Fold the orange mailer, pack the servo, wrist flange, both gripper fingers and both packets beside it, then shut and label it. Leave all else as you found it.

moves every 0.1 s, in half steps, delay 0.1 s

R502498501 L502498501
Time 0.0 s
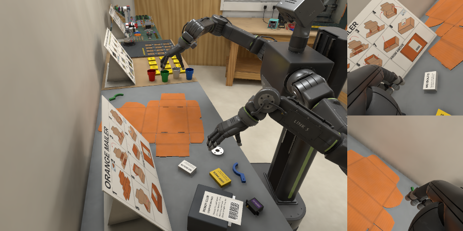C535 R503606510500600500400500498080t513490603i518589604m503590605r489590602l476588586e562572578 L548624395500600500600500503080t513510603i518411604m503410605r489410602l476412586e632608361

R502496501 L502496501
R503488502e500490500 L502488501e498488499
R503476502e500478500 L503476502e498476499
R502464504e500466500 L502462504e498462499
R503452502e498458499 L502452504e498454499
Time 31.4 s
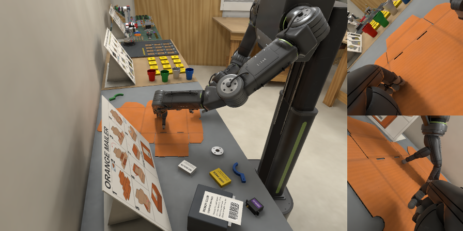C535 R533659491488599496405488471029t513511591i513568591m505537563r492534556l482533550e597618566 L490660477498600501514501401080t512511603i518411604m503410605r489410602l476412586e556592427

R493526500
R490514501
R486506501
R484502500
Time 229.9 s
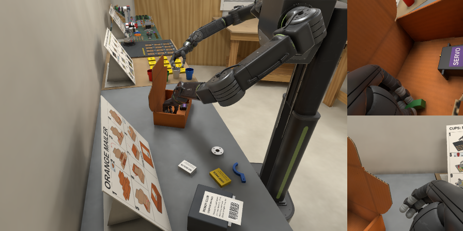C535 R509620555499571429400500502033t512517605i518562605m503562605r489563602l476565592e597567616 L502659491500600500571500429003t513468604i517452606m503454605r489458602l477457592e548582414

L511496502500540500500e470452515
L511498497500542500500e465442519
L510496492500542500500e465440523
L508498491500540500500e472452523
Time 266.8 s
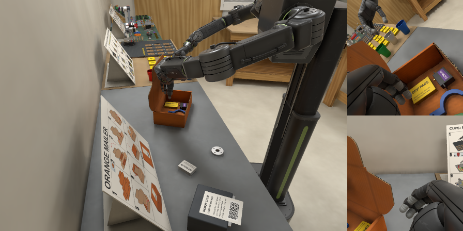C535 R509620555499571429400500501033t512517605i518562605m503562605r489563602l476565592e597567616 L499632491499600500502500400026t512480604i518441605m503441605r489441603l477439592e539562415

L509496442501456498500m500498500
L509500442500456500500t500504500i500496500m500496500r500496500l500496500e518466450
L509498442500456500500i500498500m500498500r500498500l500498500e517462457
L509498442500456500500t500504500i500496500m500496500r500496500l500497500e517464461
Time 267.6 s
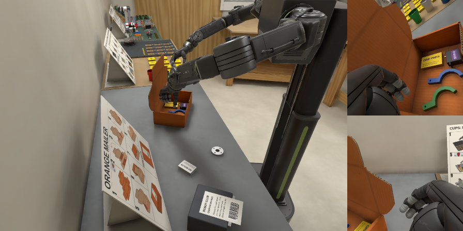C535 R509620555499571429400500501033t512517605i518562605m503562605r489563602l476565592e597567616 L502631471500600500554500416041t512487604i518434605m503434605r489433603l477432592e546551396

L511500443500456500500t500502500i500498500r500498500l500498500
L511500443500456500500t500504500i500497500m500497500r500497500l500497500
L511500443500456500500t500502500
L511500443500456500500t500503500i500497500m500497500r500497500l500498499
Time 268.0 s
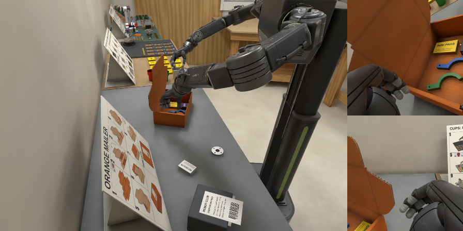C535 R509620555499571429400500501033t512517605i518562605m503562605r489563602l476565592e598567616 L503631461500600500575500434047t513491604i518431605m503431605r489430603l477428592e554554387

L513498445500456500500
L514498446500456500500t500502500i500498500m500498500r500498500l500498500
L514498446499458502500t500502500i500498500m500498500r500498500l500497500
L517500445499456502500t500502500
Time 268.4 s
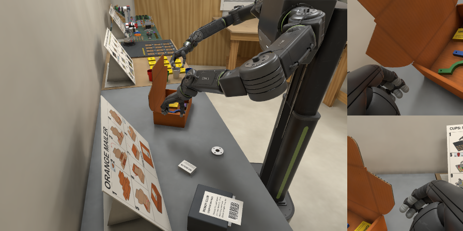C535 R509620555499571429400500501033t512517605i518562605m503562605r489563602l476565592e597567616 L505631451500600501590500457052t512493604i518428605m503428605r489428603l476425592e561557381

L517500445500456500500
L519500446500456500500m500499500e525496482
L519500446498458499500e523498486
L521500447498458499500e523498486
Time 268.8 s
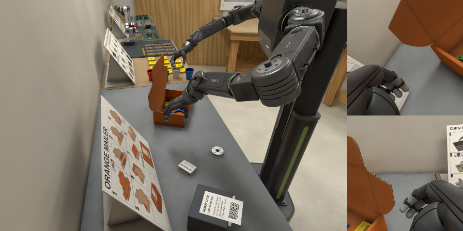C535 R509620555499571429400500501033t512517605i518562605m503562605r489563602l476565592e597567616 L508631441499600501599501483055t512494604i518427605m503427605r489427603l477424591e567558377

L522500448498456499500e523500486
L522498448500456500500
L522500448500456500500
L522500448500456500500
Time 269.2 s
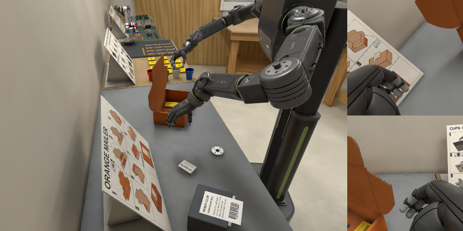C535 R509620555499571429400500502033t512517605i518562605m503562605r489563602l476565592e597567616 L512631431500600500599500510055t512495604i518427605m503426605r489426603l477424591e572558374

L522500445498456499500
L522498448498456499500
L522498448498456499500
L522500448500456500500
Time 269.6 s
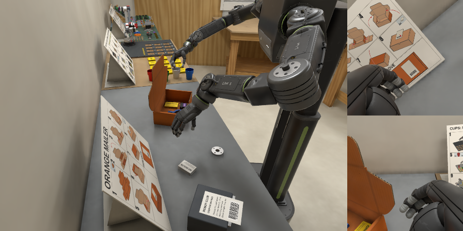C535 R509620555499571429400500502033t512517605i518562605m503562605r489563602l476565592e597567616 L515631422500600500593500537055t512495604i518427605m503426605r489426603l477424591e576558372

L522500448500458500500
L522498445500458500500
L523500446498456499500
L523500446498456499500e508492495
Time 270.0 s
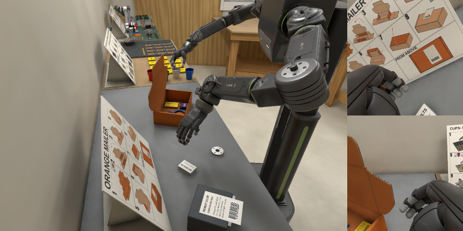C535 R509620555499571429400500502033t512517605i518562605m503562605r489563602l476565592e597567616 L519631412500600501580500560055t512495604i518427605m503426605r489426603l477424591e579557370

L520500451498458499500e500482496
L514498466500472500500e496482500
Le495488501
hold
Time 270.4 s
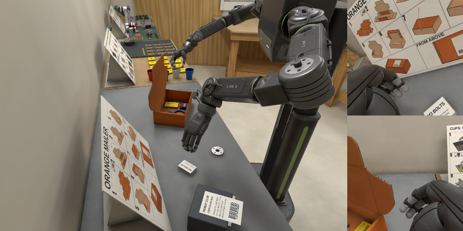C535 R509620555499571429400500502033t512517605i518562605m503562605r489563602l476565592e597567616 L522631404500600501564500577055t512495604i518427605m503426605r489426603l477424591e581555369

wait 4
L502500501
hold
hold
hold
L491534499
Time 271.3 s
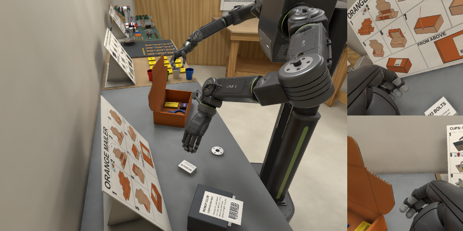C535 R509620555499571429400500502033t512517605i518562605m503562605r489563602l476565592e597567616 L522631404500600500564500577055t512495604i518427605m503426605r489426603l477424591e580554369

L480568497
L474592496e455536529
L477594495499498502500
L486590496
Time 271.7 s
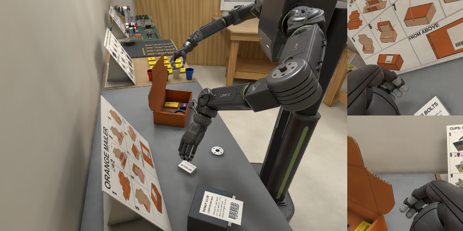C535 R509620555499571429400500502033t512517605i518562605m503562605r489563602l476565592e597567616 L518643404500600500564499577055t512495604i518427605m503426605r489426603l477424591e576558372

L494582499
L500568500
L503552499
L503530499
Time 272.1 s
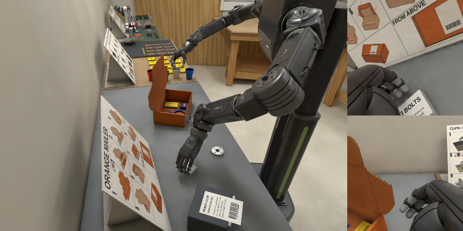C535 R509620555499571429400500502033t512517605i518562605m503562605r489563602l476565592e597567616 L517658404500600500563500577055t512495604i518427605m503426605r489426603l477424591e570565377

hold
hold
Lt500497500i500503500m500503500r500502500l500503500
Lt500491500i500508500m500508500r500508500l500508500
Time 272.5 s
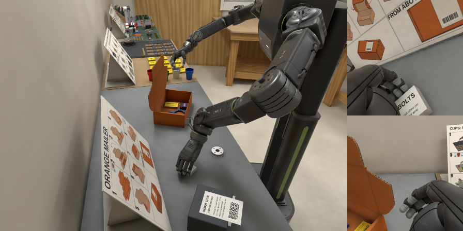C535 R509620555499571429400500502033t512517605i518562605m503562605r489563602l476565592e597567616 L517660404500600500563500577055t512494604i518427605m503426605r489427603l477424592e569567378

Lt500488500i500512500m500512500r500511500l500512500
Lt500489500i500511500m500512500r500512499l500511500
Lt500496500i499502500m500501500r500506499l500505500
Lt501489498i499503499m500500499r500502499
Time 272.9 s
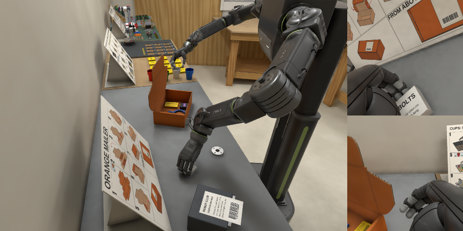C535 R509620555499571429400500502033t512517605i518562605m503562605r489563602l476565592e597567616 L517660404500600500563500577037t513487605i518437606m503437606r489438602l477438592e570567378

Lt501481496i499506499m500501499
Li500508499m500503499
L502496501t500482496i500512498m500507499r501502500l500503500
L502480501
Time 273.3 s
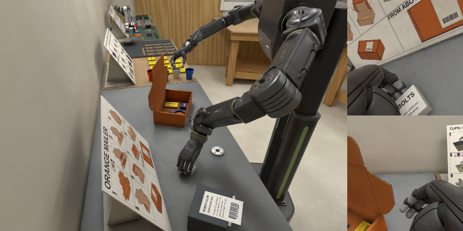C535 R509620555499571429400500502033t512517605i518562605m503562605r489563602l476565592e597567616 L517660404500600500563500577035t513484604i517436606m503436605r489436602l477438592e570567378

L502456501
L503420499e516460477
L503392499e523444470
L503374499
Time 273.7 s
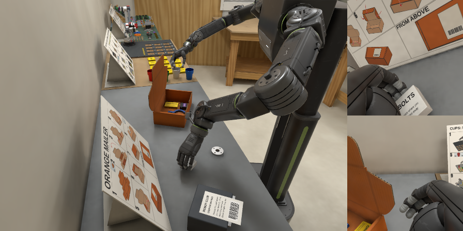C535 R509620555499571429400500501033t512517605i518562605m503562605r489563602l476565592e597567616 L517651404499600500563500577035t513484604i517436605m503437606r490437602l477441592e571564376

L503376499
L503412499
hold
L500488500
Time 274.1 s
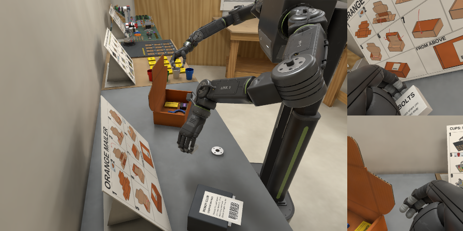C535 R509620555499571429400500501033t512517605i518562605m503562605r489563602l476565592e597567616 L517632404499600500563501577035t513484604i517436605m503437606r490437602l477441592e577555371

hold
hold
L503496518502516497500t499482496i500511498m501506498
L504494535501530494500
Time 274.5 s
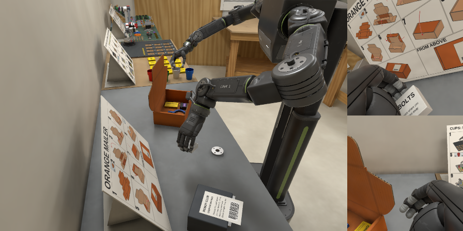C535 R509620555499571429400500502033t512517605i518562605m503562605r489563602l476565592e597567616 L517631404500600500564500577035t513484604i517436605m503437606r490437602l477441592e577554370

L504492547502540492500
L503494549502542492500
L502494550505544491500
L503494549505544491500
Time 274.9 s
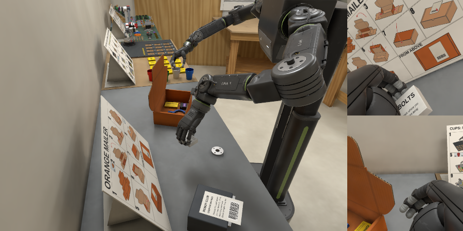C535 R509620555499571429400500502033t512517605i518562605m503562605r489563602l476565592e597567616 L517631412505600501580496560035t513484604i518437605m504436605r490436602l477441592e577554371

L503492549505542491500
L503492549502542492500e488494504
L502492550502542492500e481490507
L502494550504544493500
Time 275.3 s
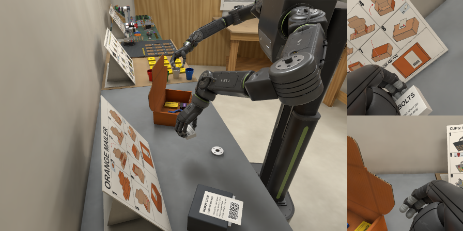C535 R509620555499571429400500502033t512517605i518562605m503562605r489563602l476565592e597567616 L518629421511599501593490536035t513484604i518437605m504436605r490436602l477441592e576554371

L501494552504544493500
L500494554504544493500
L499496556503542495500
L499496556503542495500
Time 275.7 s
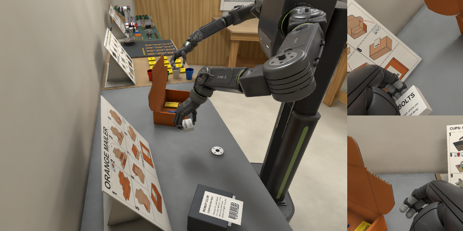C535 R509620555499571429400500502033t512517605i518562605m503562605r489563602l476565592e597567616 L517629431515599499598485509035t513484604i518437605m504436605r490436602l477441592e572553373

L498496557504542498500
L496496561504544498500
L495498562504544498500
L494498564503544499500
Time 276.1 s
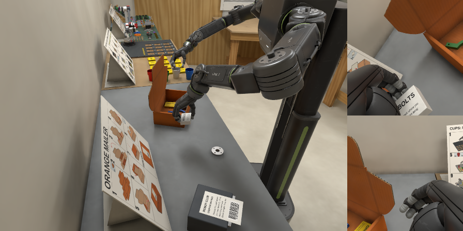C535 R509620555499571429400500502033t512517605i518562605m503562605r489563602l476565592e597567616 L517628441517599496597483482035t513484604i518437605m504436605r490436602l477441592e567553376

L491500565503544502500e462500528
L490500566504544505500e459498533
L489500568504542505500
L488500570504542505500
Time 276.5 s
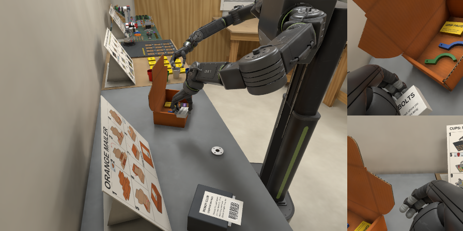C535 R509620555499571429400500502033t512517605i518562605m503562605r489563602l476565592e597567616 L515629453514599493589484456035t513484604i518437605m504436605r490436602l477441592e560553381

L487502572503542507500
L487502572505544508500
L487502572505544508500
L488502570505542508500e458494549
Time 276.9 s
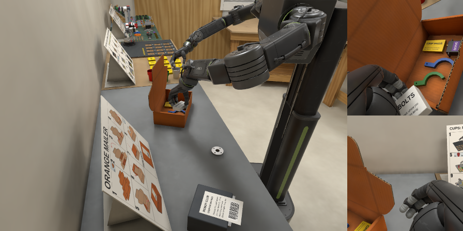C535 R509620555499571429400500502033t512517605i518562605m503562605r489563602l476565592e597567616 L512629466509599492574488434035t512484604i518437605m504436605r490436602l477441592e553554389

L488502570505542508500
L485500571505542508500
L485502571503542507500
L485502571503542507500
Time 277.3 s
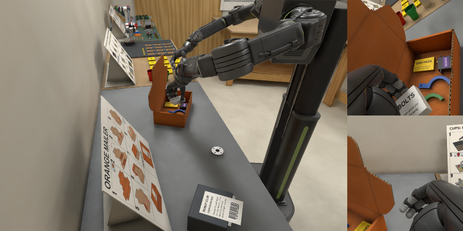C535 R509620555499571429400500502033t512517605i518562605m503562605r489563602l476565592e597567616 L509630479503600493554492416035t512484604i518437605m504436605r490436602l477441592e545553398

L486502569505544508500
L486502569505544508500
L488500570505542508500
L488500570505542508500
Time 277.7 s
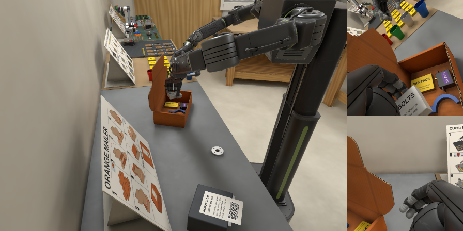C535 R509620555499571429400500502033t512517605i518562605m503562605r489563602l476565592e597567616 L506631492497600495530496405035t512484604i518437605m504437605r490436602l477441592e539552409

L488502570505542508500
L486504569505544508500
L486512569505544508500
L488522563503542507500
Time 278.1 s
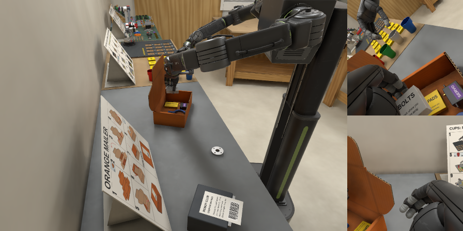C535 R509620555499571429400500502033t512517605i518562605m503562605r489563602l476565592e598567616 L503631505492600498503499400035t512484604i518437605m504436605r490436602l477441592e536557420

L493552542504528505500e504554563
L497582520502514504500e514562551
L502596504e518564539
L504594498
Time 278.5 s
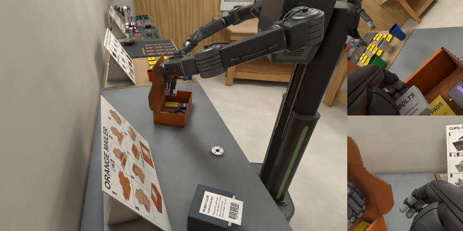C535 R509620555499571429400500502033t512517605i518562605m503562605r489563602l476565592e598567616 L501642513491600501487500401035t512484604i518437605m504436605r490436602l477441592e536567431

L502578497
L502556497t500486497i500508499m500504499r499502500l501500500
L502532497t500495500i500503500m500501500r500501500l501500500
Lt500501500i500499500m500499500r500499500l500499500
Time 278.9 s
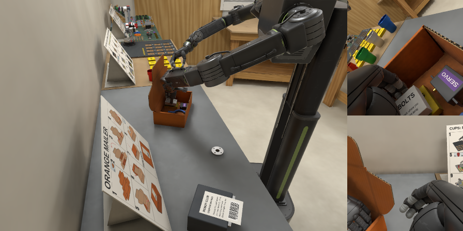C535 R509620555499571429400500502033t512517605i518562605m503562605r489563602l476565592e597567616 L501655513490600502487500401035t512484604i518436606m504436605r489436603l477441592e540577437

Lt500501500i500499500m500499500r501499500l499498500
Lt500501500i500498500m500498500r500498500l499497500
Lt500502500i500498500m500498500r500497500l500497500
Lt500506500i500495500m500495500r500494500l500493500
Ll500490500
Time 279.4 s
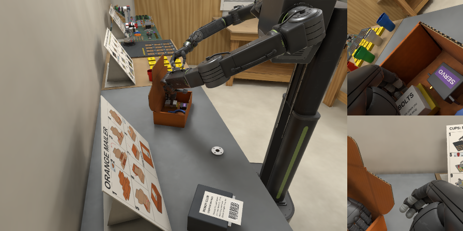C535 R509620555499571429400500502033t512517605i518562605m503562605r489563602l476565592e597567616 L501656513490599501487500401040t512487605i518434606m504434606r489434603l477438592e541578437

Lt500503500
hold
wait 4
R500498496
L502498497
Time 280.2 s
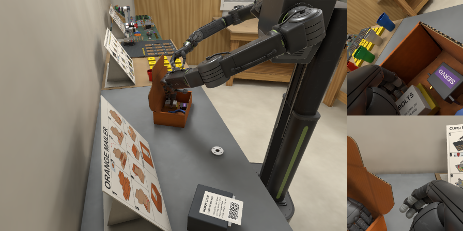C535 R509620555499571429400500502033t512517605i518562605m503562605r489563602l476565592e597567616 L501656513490599501487500401049t512492605i518430606m503430606r490429603l477428592e541578437

hold
R502498497
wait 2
L504466498
L504434498
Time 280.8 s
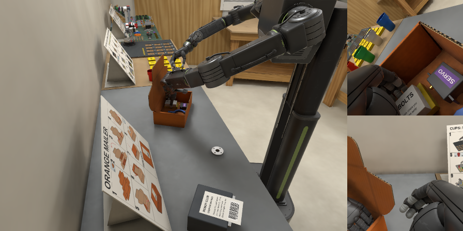C535 R509620555499571429400500502033t512517605i518562605m503562605r489563602l476565592e597567616 L501656512490599501487500401049t512492605i518430606m503430606r490429603l477428592e541578437

L501404498e475436468
L504394493t500501500l500499500e477430465
L517402473501496498500e484430446
L531418446499494497500t500501500i500498500m500498500r500499500l500499500
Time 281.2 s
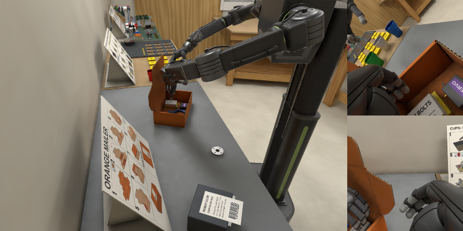C535 R509620555499571429400500501033t512517605i518562605m503562605r489563602l476565592e597567616 L501642512489599501487500401049t512492605i518430606m504430606r490429603l477427592e537569432

L548450417500490496500
L559476395500488496500t500502500i500498500m500498500r500498500l500499500
L565494385500486496500e535470388
L567498382500486493500t500502500i500498500m500498500r500498500l501500500e545474392
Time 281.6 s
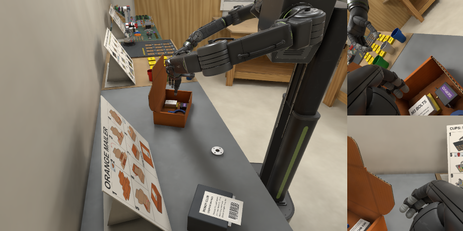C535 R509620555499571429400500501033t512517605i518562605m503562605r489563602l476565592e597567616 L508632500490599501493500400052t512493605i518428606m503428606r490428603l476426592e538559415

L569500383500486493500l501499500e555478395
L569500383500486493500t500502500i500498500m500498500r500498500l500498499e565484397
L566500383500486496500e572482401
L567500382499486495500t500502500i500498500m500498500r500498500l500498499e585488402
